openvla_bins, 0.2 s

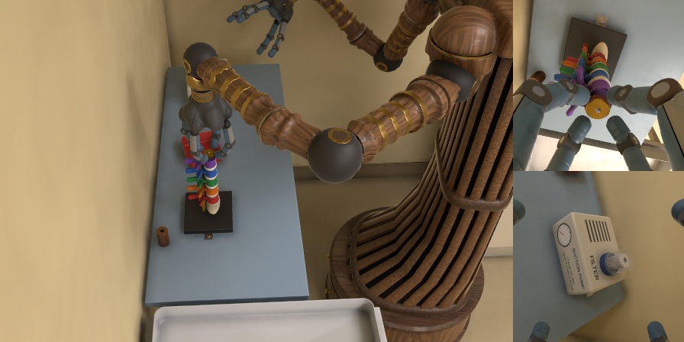R -19 -472 2067, -70 72 0, -65 -63 42, 195, tips 0 -110 179, 109 0 179, 0 109 179, -109 0 179. L -126 -56 1570, 1 71 71, 43 -64 63, 33, tips 0 27 179, 27 0 179, 0 -26 179, -27 0 179. Base. Camera 1328, 0 -71 -71

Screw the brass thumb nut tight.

128 128 128 128 128 128 255 128 128 128 128 128 128 128 128 128 128 128 128 128 128 128 127 77 79 44 128 128 128 128 128 128 128 128 128 128 128 128 128 128 128
